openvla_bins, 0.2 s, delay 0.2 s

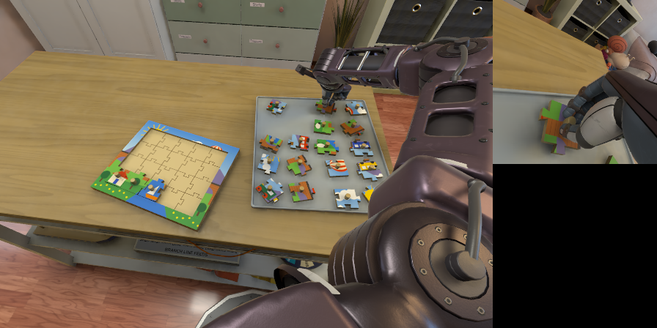R 249 -188 745, 0 58 82, 67 -61 42, 5, tips 13 30 104, 19 48 105, 5 46 105, -9 33 53, -18 33 48. Base. Head -34 55. Camera 531, 0 -57 -82

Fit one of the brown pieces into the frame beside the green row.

128 122 119 128 128 128 0 128 128 128 128 128 128 128 128 128 128 128 128 128 128 127 128 128 128 128 128
